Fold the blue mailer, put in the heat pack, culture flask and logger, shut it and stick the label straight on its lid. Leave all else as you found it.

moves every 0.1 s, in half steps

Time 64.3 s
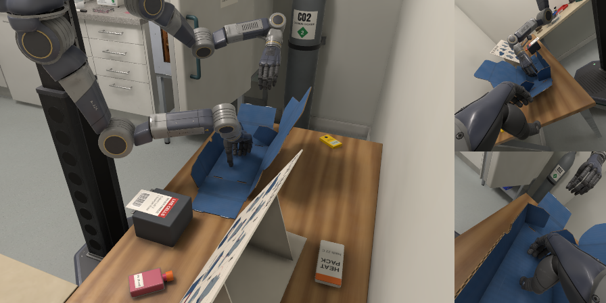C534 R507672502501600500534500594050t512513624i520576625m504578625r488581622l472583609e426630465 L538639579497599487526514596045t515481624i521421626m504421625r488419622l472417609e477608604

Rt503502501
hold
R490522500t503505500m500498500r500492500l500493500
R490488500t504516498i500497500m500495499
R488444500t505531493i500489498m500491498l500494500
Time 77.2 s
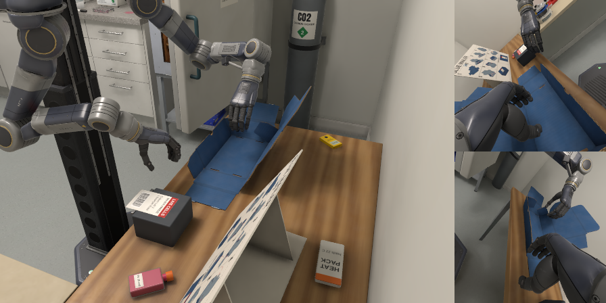C534 R453653470516599495576491564053t515513624i521581626m504581625r488581622l473583609e356627469 L512646515500600500541500591052t515487624i521420625m504420625r488419622l472417609e479616594

hold
hold
hold
hold
R500502498 L498504500
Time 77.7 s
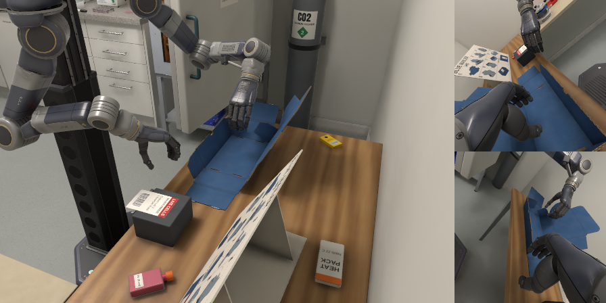C534 R453653471516599495576491565053t515513624i521581626m504581625r488581622l473583609e355627469 L512646516500600500541500591052t515487624i521420625m504420625r488419622l472417609e478616595

R502514502500498500500 L497534505
R507528503 L499568508500498500500
R511534502500496500500 L500582510
R512534500 L500580510500498498500
R512534500500498500500 L499570506
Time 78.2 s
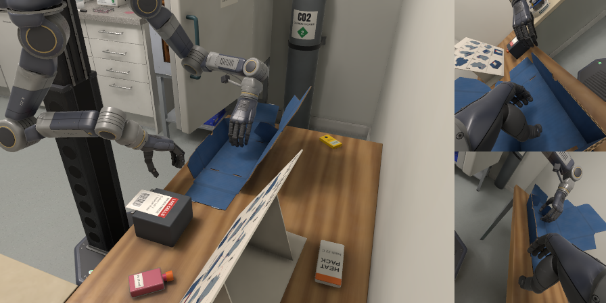C534 R456661471515599496574491566053t515513624i521581626m504581625r488581622l473583609e357627469 L512665519500600500540500592052t515487624i521420625m504420625r488419622l472417609e472621594

R510534500500496500500 L499558504
R510532500500496498500 L498548502e493504497
R508530501500496498500 L498542500
R504520501500498500500 L498528502
Li500498500m499498500
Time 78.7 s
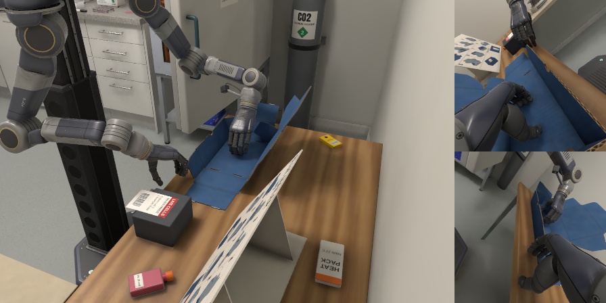C534 R458669471516599496572491569053t515513624i521581626m504581625r488581622l473583609e359628468 L512672519501600499539500592052t515488624i521421625m504421625r488419622l472417609e470622593

L500528502502500502500
Lt500499501
Lt499498501i500497501
Li500497501m500498501
R504498499 Lm500498501
R506500499 Lm500498501
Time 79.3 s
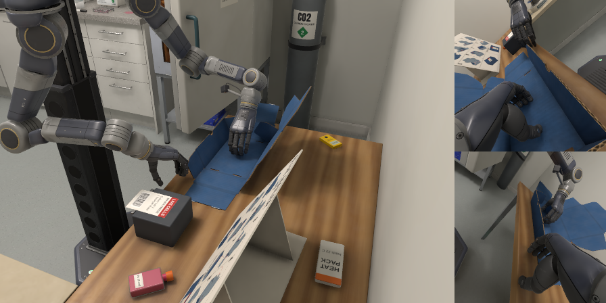C534 R458669471516599496572491568053t515513624i521581626m504581625r488581622l473583609e360629469 L512672519501600500539500592052t516488624i521421625m504420625r488419622l472417609e470622593

R506500499 Li500496501
hold
Lt498498500m500497501
Li500496501
Rt504502501i500504500m500501501
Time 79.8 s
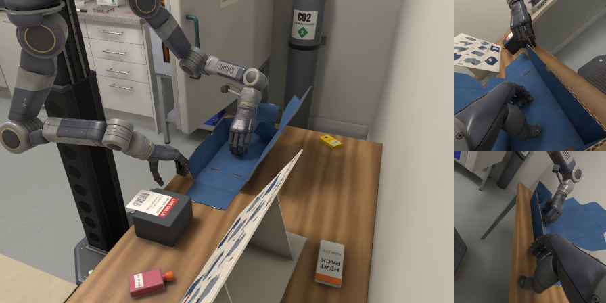C534 R459669471516599496572491568053t515513624i521581626m504581625r488581622l473583609e360629469 L512672519500600500539500592052t516487624i521420625m504419625r488419622l472417609e470622593

Rt528516499i501519498m500510502r499505500l500501500
Rt550539487i503541489m500532502r499517500l497509498 Li500495500
Rt550560469i504548481m500560486r497539494l493520493
Rt523570456i504541476m500555480r496553480l491527487 Lm500498501
Rt493557460i503523482m500534482r497545477l491528482
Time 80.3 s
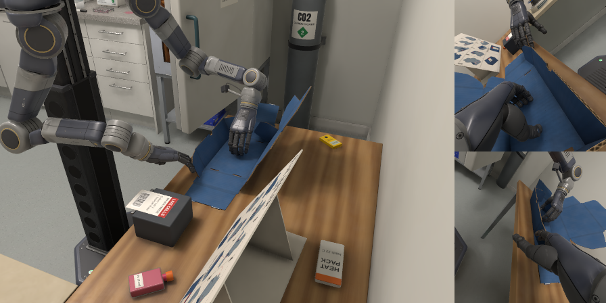C534 R458669470516599496573491568042t575581589i526636605m505640614r481624615l465606600e360629469 L512672519500600500539500592052t516487624i521421625m504420625r488419622l472417609e470622593

Rt483533477m499515488r500533477l494520484 Lt497498501
Rt490510494i501502498m500502498r499511490
Rt496499503i501493507m500480512r499495504l499502498
Rt494489512i502483514m500424514r502452521l502477514 Li499495501
Rt484483516i502479516m501397477r507406501l511434511 Lt497499500
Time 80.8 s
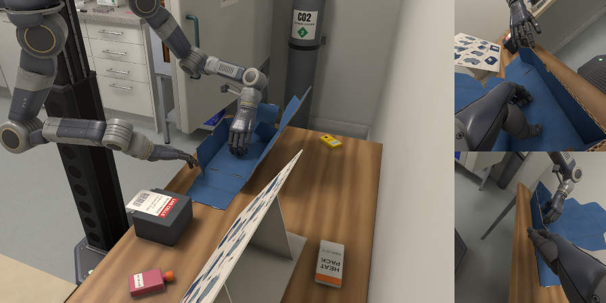C534 R458668471516599496572491568004t555595584i528630610m504598626r483614617l462608597e360629469 L512672519501600500539499592052t515487625i521420625m504419625r488419622l472417609e470622593

Rt478482513i501477514m501419444r508407454l517420478
Rt482486509m501465443r506443442l513443455 Lt497499499i500494500
Rt489494502i500492504m500496471l508480457
Rt495498500i500496502m500501491r500500489l503499480
Rt499498500r500501494l501501493
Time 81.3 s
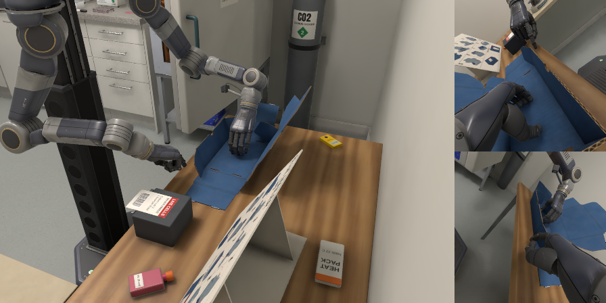C534 R459669471516599496572491568000t533580594i529611621m505540564r490536563l478537556e360629469 L512672519500600499539500592052t515487624i521420625m504419625r488419622l472417609e470623593

R519502491
R548506475499498504500t500498500
R570502471499496508500t500499500
R580492480500492514500t499500500 Lt497499500i500494500
R580488492501486518500
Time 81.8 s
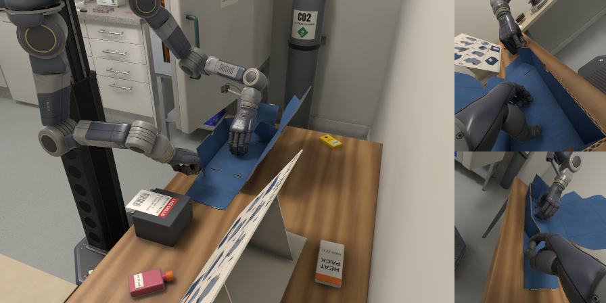C534 R474668466508600497569496572000t533578595i529609621m505540564r490537559l478538554e382635475 L512672519500600499539500592052t515487624i521420625m504419625r488419622l472417609e470623593

R580490506506482521500 Lt496499501i499493501
R577494523506480523500
R572498540504480524500
R554504555500480522500i500502499
R532508567497480517500
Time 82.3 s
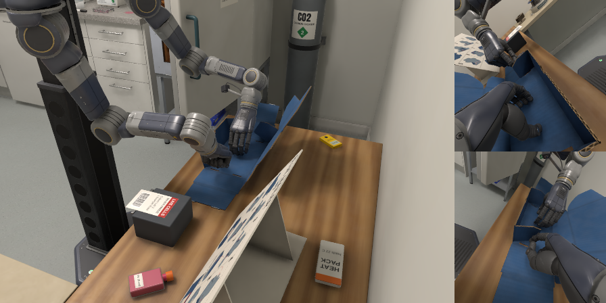C534 R490668477487599499553508584000t532578595i529608622m505540564r490537559l478538554e418631483 L512672519500600500539500592052t515486625i521420626m504419625r488419622l472417609e470623593

R508512570496484513500i500503499 Lt496500500
R486512561495490509500 Lm500499501
R483510542495496505500 Li500493500
R491506518
hold
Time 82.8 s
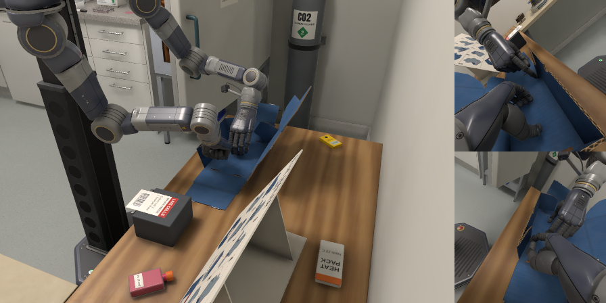C534 R487670488481598495547514587000t532578595i528611621m505540564r490537559l478538554e417631486 L512672519500600500539500592052t515486625i521420626m504419626r488419622l472417609e470622593

hold
R502500498i501500500 Lt496501500
Lt496501499i500493499
hold
R502502498i501499500 Lt495501499
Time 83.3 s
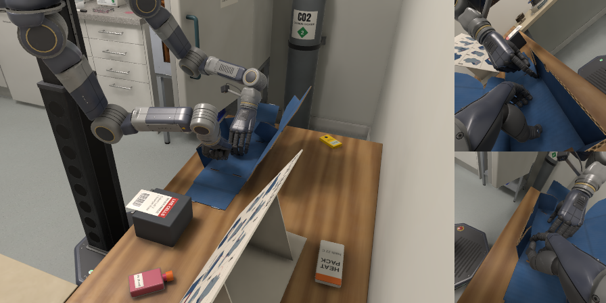C534 R488670488481598495547514587000t532578595i529611621m505540564r490537559l478538554e417631486 L512672519500600500539500592055t515488624i521415625m504420625r488419622l472417609e470623593

L498528502
Lt497498500m500499501
Ri500499501 Lt499493501i500503501m500501501
Lt500489500i500506500m500502500
R503500493 Lt500486499i500508500m500503500
R510492466503504495500
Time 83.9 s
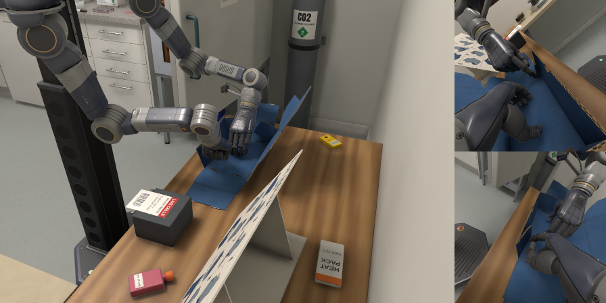C534 R488669487482598495547513587000t532578595i529610622m505540564r490537559l478538554e417631486 L512672519501600500539500592055t516487624i521415625m504420625r488419622l472417609e470623593

R515484436506508491500e517496493
R499484425505514485500e494504491 Lt500487499
R479486429503522481500e459516489 Lt500489499i500507500
R469490440501528482500e443520490 Lm500501500
R471490452500530486500 Lt499490499
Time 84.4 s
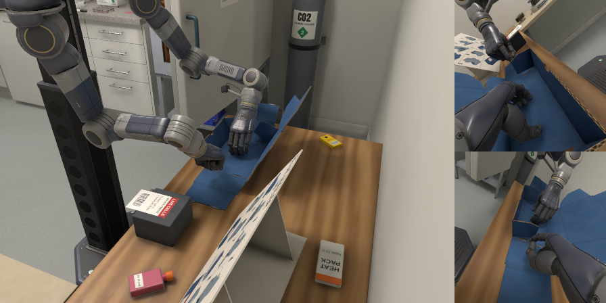C534 R485665469497600501565501576000t532578595i529610622m505540564r490537559l478538554e412633483 L512672519500600500539500592054t516487624i521415625m504421624r488419622l472417609e470623593

R483490462501532492500 Lt500491500
R494490468502534498500 Li500506500
R499490472502536502500
R499492474505536503500 Lt499492500
R499492474505536503500 Li499505501m500500501
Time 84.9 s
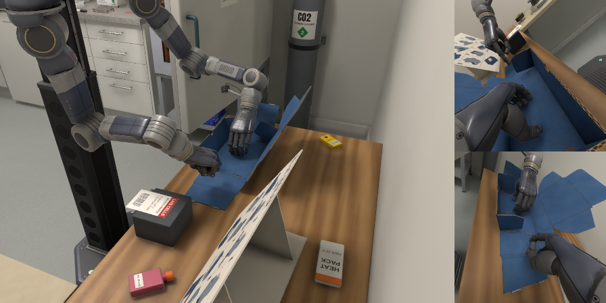C534 R483662460499600504586499550000t532578595i529610622m505540564r490537559l478538554e403635482 L512672518500600500539500592054t516488624i521415625m504422624r488419622l472417609e470623593

R501492473503536504500
R503492473502536502500 Lt499493500
R510494474504536501500 Lm500499500
R521502478504534501500
R533510480506534501500
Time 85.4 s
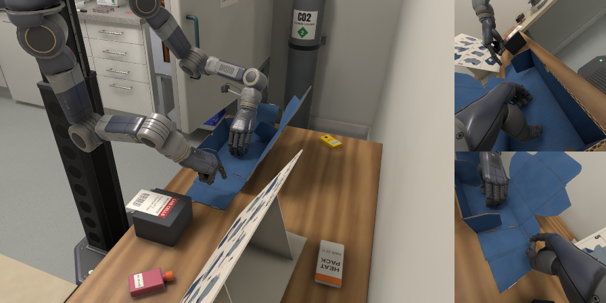C534 R486661453499600508598499518000t532578595i529610622m505540564r490537559l478538554e402635481 L512672519500600500539500592054t516487624i521415625m504421625r488419622l472417609e470623593

R552520483509534503500 Li500505500
R567528486509534503500 Lt500492500
R573532489508534501500e550486520 Lt500491500i500506500m500501500
R570530496508532499500
R550518530506518499500
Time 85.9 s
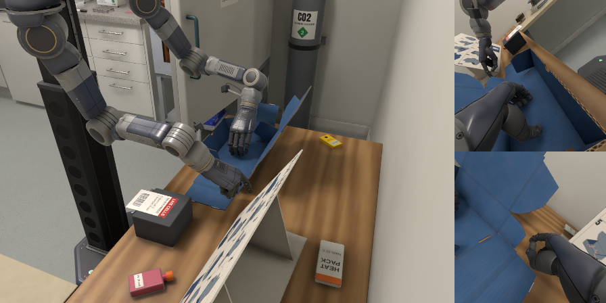C534 R504668452502598517599500487000t532578595i529610622m505540564r490537559l478538554e414632485 L512672519500600500539500592054t516487624i521415625m504421625r488419622l472417609e470623593

R523504559500502500500
R490494548494484499500
R465490522492470499500 Lt499492500i500505500
R459490509492464499500i500501499
R465494506492462499500 Lt499493500m500499500
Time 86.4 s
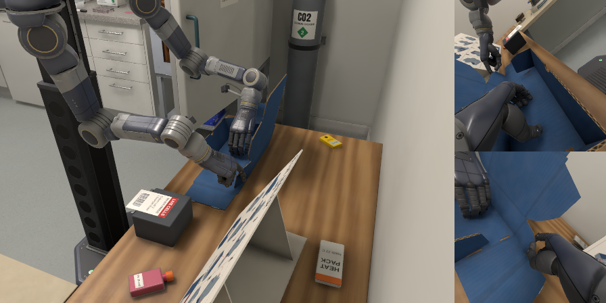C534 R498667460500599512600499509000t532578595i528610621m505540564r490537559l478538554e408634485 L512672518500600500539500592054t516488624i521415625m504422625r488419622l472417609e470623593

R475496508492462499500
R484498511491462497500i501500500
R490500512491462497500i501499500
R495502517489464498500 Lt500492499
R501502528488468500500 Lt500491499
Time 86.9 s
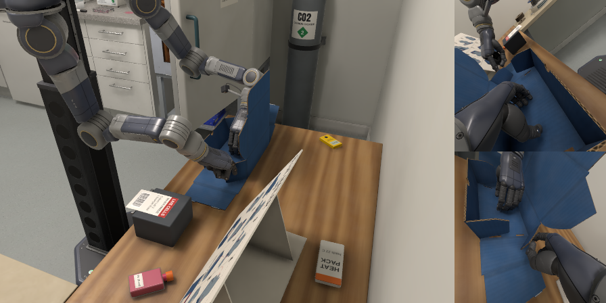C534 R495666464499600502591500542000t532578595i528610621m505540564r490537559l478538554e408634483 L512672518500600500539500592054t516488624i521415625m504421625r488419622l472417609e470623593

R503502542485472505500i501499501 Lm500500501
R515500560482486511500i501498501
R527498574478504514500i502499501e519492527
R536498569476518514500i502501500 Lt499492500
R540502554480526512500
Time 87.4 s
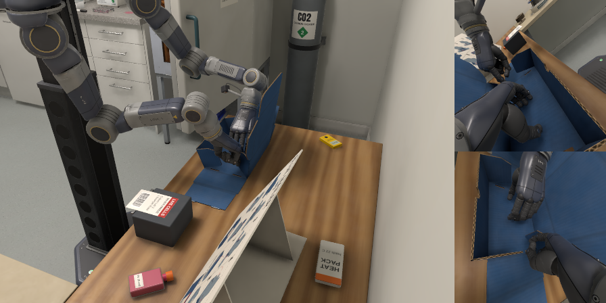C534 R500666480488598483589518541000t532578595i530608622m505540564r490537559l478538554e412632488 L512672519500600499539500592054t516487624i521415625m504421625r488419622l472417609e470623593

R541508539483532505500i501502499
R539510528486532500500i500502499 Lt499493500
R525506514491518497500i500503499
R511502504498506498500i499503499
Ri499503499
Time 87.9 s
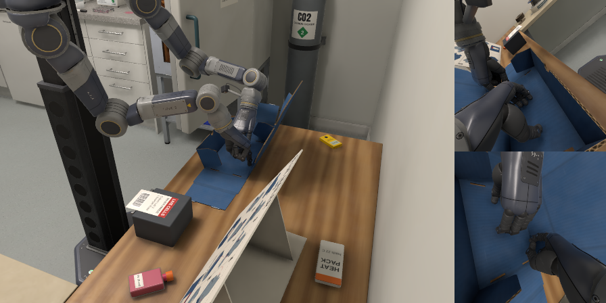C534 R507667485483596477595522523000t532578595i530609622m505540564r490537559l478538554e417630493 L512672519501600500539500592054t516488624i521415625m504421625r488419622l472417609e470623593

hold
Ri499503498
hold
hold
hold
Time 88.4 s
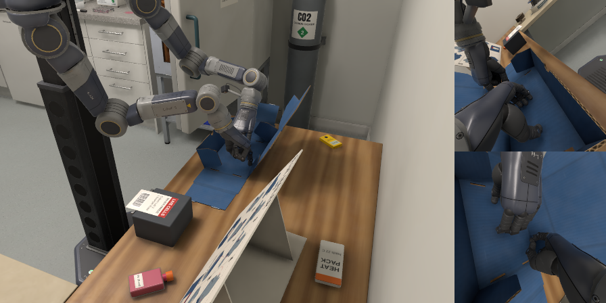C534 R507667485483596478595522523000t532578595i529610621m505540564r490537559l478538554e417630493 L512672519500600500539500592054t516488624i521415625m504421625r488419622l472417609e470623593

Ri499501500
Li500504500
R500502498i499500500
R488496488504490501500i499501500
R471490477511476502500
R464492466514470500500
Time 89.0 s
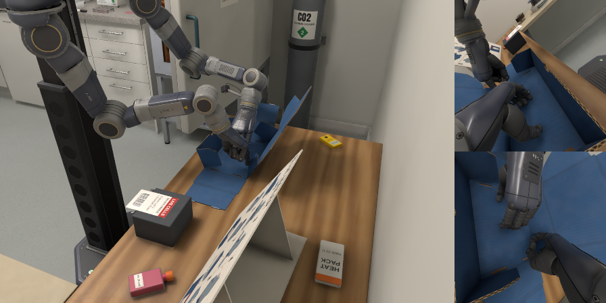C534 R503666482484597480592521532000t532578595i528611621m505540564r490537559l478538554e415631491 L512672519501600500539500592054t516487624i521415625m504421625r488419622l472417609e470623593

R466496457517470493500
R468498445522476488500i501500500
R468498435524484486500i501499500
R483502436528494487500
R504506442531500490500
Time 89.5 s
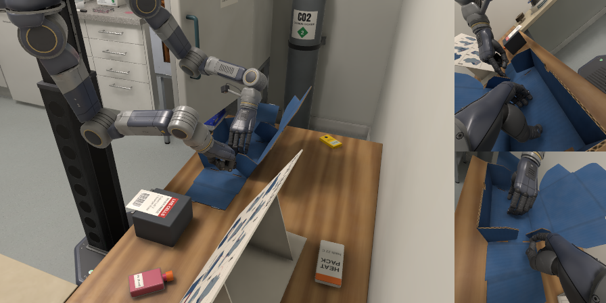C534 R496665468498600499586502551000t532578595i529610621m505540564r490537559l478538554e410633484 L512672518501600500539500592054t516488624i521415625m504421625r488419622l472417609e470623593

R525508457533504494500e554484497
R539510469534508498500
R544510474535508500500
R544510476532508498500
R545512488530506499500
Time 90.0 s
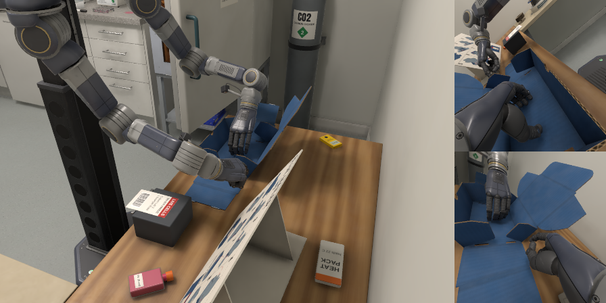C534 R505668460502595531588484544000t532578595i529610621m505540564r490537559l478538554e427627480 L512672518501600500539500592054t516488624i521415625m504422625r488419622l472417609e470623593

R547512502526506499500
R532504523516504499500
R509496539
R485490539
R466482528
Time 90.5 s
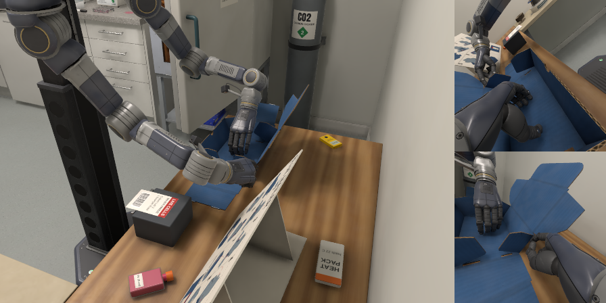C534 R511667465504590543590478538000t532578595i527609621m505540564r490537559l478538554e430626480 L512672518500600500539500592054t516488624i522415625m504422625r488419622l472417609e470623593

R471486519
Ri503501500 Lt499493500
R514504500 Lt499494500m500499500
R530510489i504503499
R511506468498498500500i505505498
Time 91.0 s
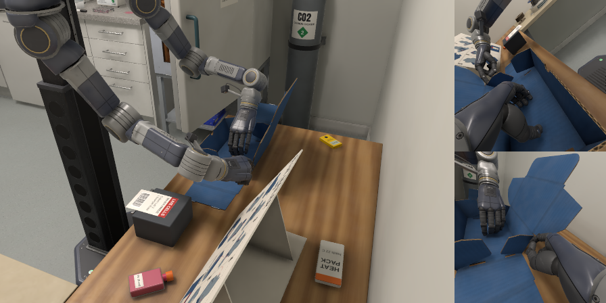C534 R510667466504590544590477538000t532578595i526606623m505540564r490537559l478538554e429626480 L512672518501600500539500592054t516488624i522416625m504422625r488419622l472417609e470623593

R475496450496502501500i505506498e504498487 Lt499493500
R443480463488508502500i502502499 Lt499492500i499505501
R422464497480514503500i499499500 Lt499491500
R419448526479520508500i498498501
R431436545482528511500
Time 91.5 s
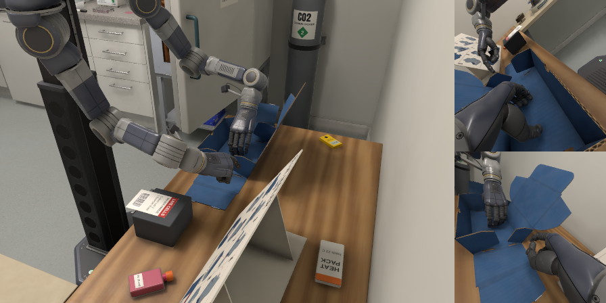C534 R494659461505595531594485531000t532578595i529610621m505540564r490537559l478538554e414632484 L512672519500600500539500592054t516487624i521415625m504421625r488419622l472417609e470623593

R453434557492540510500 Li500506500m500501500
R476440561507550503500 Lt500490499i500507499
R496450558518554497500 Lt500489499i500508500
R507458554523554494500
R511464553525554492500 Lt500490499i500507500
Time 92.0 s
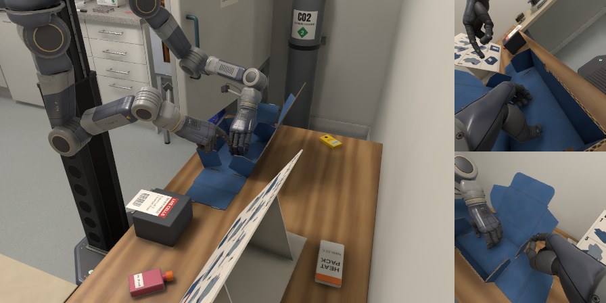C534 R489644476518593532598486485000t532578595i529610622m505540564r490537559l478538554e387636476 L512672519500600500539500592053t516487624i521415625m504422625r488419622l472417609e470623593

R513466552525552490500 Lt500491500i500506500
R511474539521538490500 Lt500492500
R505490517 Lt500493500m500499500
R502500502504504499500 Li500505500
Lt500493500
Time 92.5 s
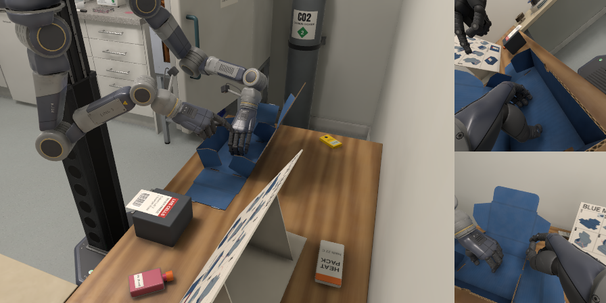C534 R491638485533587537589484457000t532578595i529610622m505540564r490537559l478538554e382635470 L512672519500600500539500592054t516487624i521415625m504422624r488419622l472417609e470623593

hold
Rt501497504i500501499m500500501
R502502500t501477522i498507496m500502517r500498504l500499502
Rt499435532i495514491m499523543r498508534l501497517
Rt486403515i493516488m499565548r497546555l497519546
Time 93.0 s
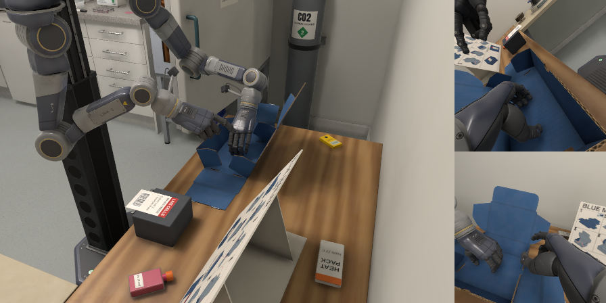C534 R491638485533587537589485457028t533541623i525619616m505549594r488536579l479534564e382635470 L512672519500600500539500592054t516487624i521415625m504422624r488419622l472417609e470623593

Rt482409492i494513489m499584528r495588541l493564544
Rm499568502r499585513l488588513
Rt497475485m500534492r499548494l495567489
Rt500492493m500512494r501516493l499528483
Rm500504498r500507496l501507492
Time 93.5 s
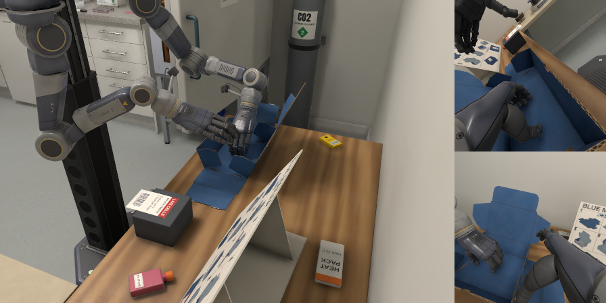C534 R491638485533587537589485457096t518464607i521629607m504629609r487626608l470619590e382635470 L512672519501600500539500592054t516487624i521415625m504422624r488419622l472417609e470623593

Rr500506496l500505495
Rl499506493
R502506502502502500500t498504502i500496504m500496504r500496504l501498502
R507530517511506496500t498505504m500495504l501496504
R510556531520510488500t498505504i500496504m500495504r500495504
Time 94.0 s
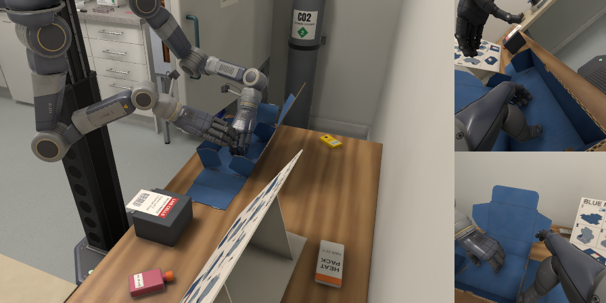C534 R492642487537583541587485453096t516467610i521626610m504626611r487626609l471620590e380635468 L512672519500600500539500592054t516487624i521415625m504422624r488419622l472417609e470623593

R505570528515510481500t499504503i500495504m500495504r500495504l501498502
R503570516504504477500t500503503i500496504
R514554500499496482500e484492476
R528536485499492492500t500501501i500499500m500501500e511502492
R531526482503492504500t500504502i500496502m500498501
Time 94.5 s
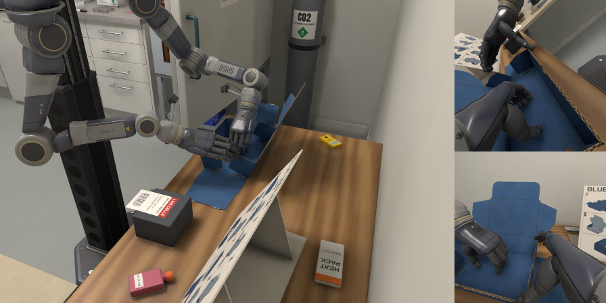C534 R496656488547576545585475453096t517469612i521621614m504623615r487622612l471618591e373632459 L512672519501600500539500592054t516487624i521415625m504422624r488419622l472417609e470623593

R528522485506496513500t498505503r500494504l500495505
R518518499509508517500t498505503i500497502m500497502
R509516515509522515500t498500500i501502499m500501500r500501499l500501499
R507512519506530511500m500501500
R507510519505532507500i499502498
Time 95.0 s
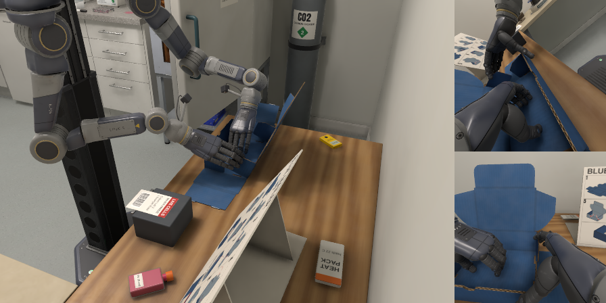C534 R499660490545578544579489439096t515472614i523621615m504623615r487621612l472617593e379635466 L512672519501600500539500592054t516487624i521415625m504421624r488419622l472417609e470623593

R506506513503520504500i498501499
Ri497501499
R502504500500502502500t501500500
Ri496501500m501498501
Rt501501500m501497501
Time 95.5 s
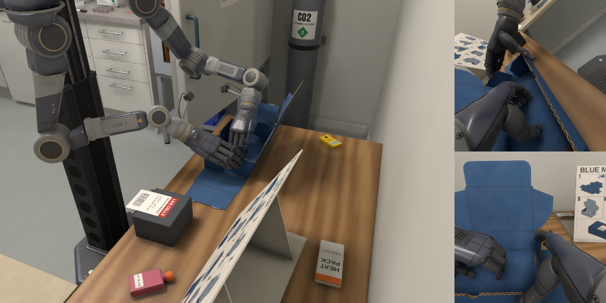C534 R499660491547578541575490434096t515472614i522622614m503624615r487622612l472617592e381635467 L512672519501600500539500592054t516487624i521415625m504421624r488419622l472417609e470623593

hold
Rm502496501 L499508506
Ri496500499 L503470516
Rt501499499m502496502 L508428521
Rt501499499m502496502 L508404523t499505501m500498501e520476523
Rt502499499i495501499m503495502 L510410533498500500500e521474527
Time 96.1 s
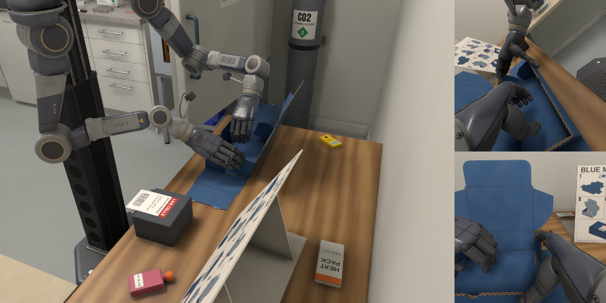C534 R500660491547578541575490434096t514472614i522620614m503623614r487622612l472618592e381635467 L514659523500600500539500592046t516481624i521420625m504421625r488419622l472417609e472620596

Rm503495502 L507446527
Ri495502499 L502484512t500502500
Rm503495503
hold
R498500500500500500500t503499499m504494503 L498498498
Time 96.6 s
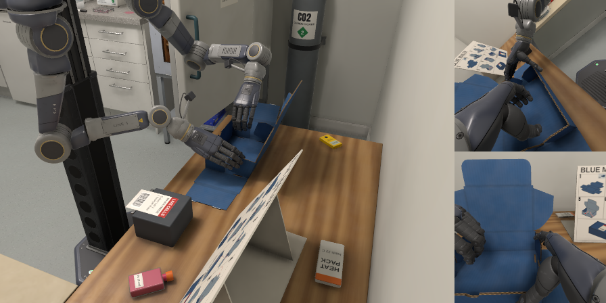C534 R500660491547578541574490434096t514472614i522620615m503623615r487622612l472618592e381635467 L515653526500600499540501592052t515487625i521420625m504419625r488419622l472417609e473618599

L498498500
R498500500t503500500i495503498
Rm504494502
Ri495504497
Rt499499500i497500500m503496502r500496503l500497503 L499496504
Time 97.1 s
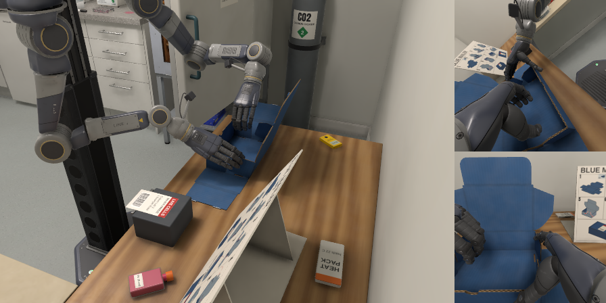C534 R500660491547579541574490434096t517471613i521620615m503623615r487622612l472618592e381635467 L515652527500600499540501592052t515487625i521420625m504419625r488419622l472417609e473618599

R494500501t498503501i499497501m501496501r500493505l500495504 L506482523498500500500
R492502503502498502500m501497501 L516470546496498501500
Rt499504502i499497501m501497501l500497502 L524476569494498501500
Ri499499501 L531490586494500503500
L534498591494500503500
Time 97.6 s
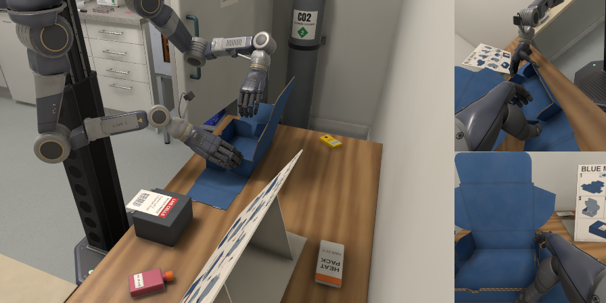C534 R499660492546578542575491435096t516474615i522616617m503621616r487615617l472612596e380635466 L521648544498600495539505592052t515487625i521420625m504419625r488419622l472417609e472616604

L535498593492498503500e498482533
Rt499502501i499498501m501497502r500498501l500499501 L532500592492498503500e502478532
Rt499503502m501496503r500497502l500498502 L532500592494498503500e506476525
Ri499497502 L532500592494498503500e512472522
Rt500503501m501495502r500497502l500497502 L532500592494498503500
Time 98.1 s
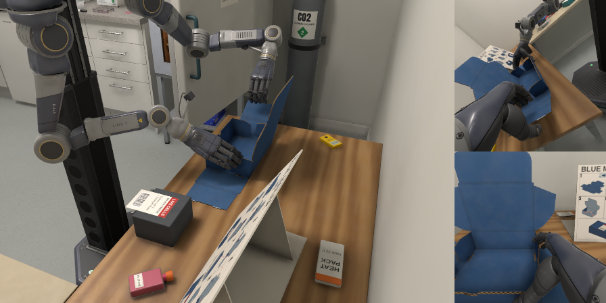C534 R499660492546578542575491435096t515477617i522613619m503619618r487613618l472610598e380635466 L531648570495599487537514592052t515487625i521420625m504419625r488419622l472417609e473610612

Rt500501500m501496502l500497502 L534500591494498503500
Rm501496502r500498501 L531498582494500501500
Rt500499500r500498501 L516498546496500501500
Rt500499500l500499501 L502498512
Rt500499500
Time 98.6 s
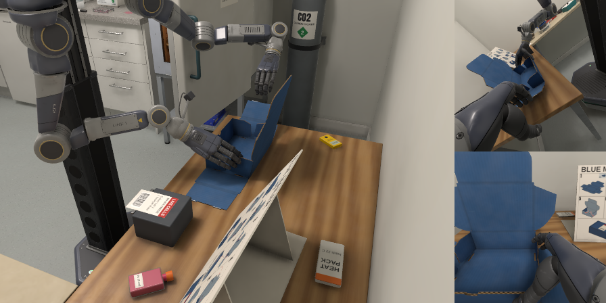C534 R499660492546578541575491435096t515477617i523612620m503618619r487610620l472608600e380635466 L536647584494598483536518592052t515487625i521420625m504419625r488419622l472417609e477604614

hold
hold
Rt500499500 L500506498500500500500
Ri498501500 L506530497489500504500
L511554492477502510500
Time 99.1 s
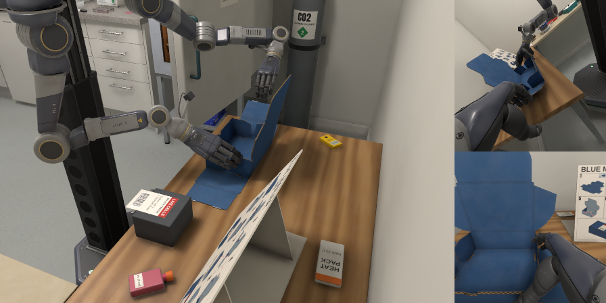C534 R499660492546578541575491435096t515476616i523612620m503618619r487609620l472607600e380635466 L537652583491597477535525590052t515487625i521420625m504419625r488419622l472417609e479604613

L510552488477502510500
L506538487483500507500
L502532487485500505500
Rm501498501 L495518481489500504500
L486494468492500503500
